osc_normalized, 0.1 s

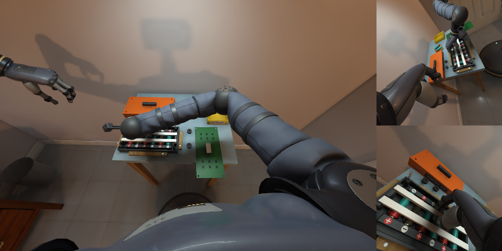R 479 86 41, 0 0 -100, 97 -26 0, 10, tips 15 34 124, 23 59 125, 6 59 125, -10 40 60, -21 39 55. L 576 360 233, 0 0 -100, -7 100 0, 36, tips 15 -21 125, 24 -72 125, 6 -72 126, -10 -40 66, -22 -39 60. Base. Head -14 55. Camera 120 -17 564, 56 -14 -82, -24 -97 0

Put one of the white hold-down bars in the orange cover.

[0.000, 0.001, 0.009, 0.000, 0.000, 0.000, 1.00, 0.000, 0.000, 0.000, 0.000, 0.000, 0.000, 0.000, 0.000, 0.000, 0.000, 0.003, -0.008, 0.000, 0.000, 0.000, 0.000, 0.000, 0.000, 0.000, 0.000, 0.000, 0.24, 0.000, 0.000, 0.000, 0.000, 0.000, 0.000, 0.000, 0.000, 0.000, 0.000, 0.000, 0.000, 0.000, 0.000, 0.000, 0.000, 0.000, 0.000, 0.000, 0.000]
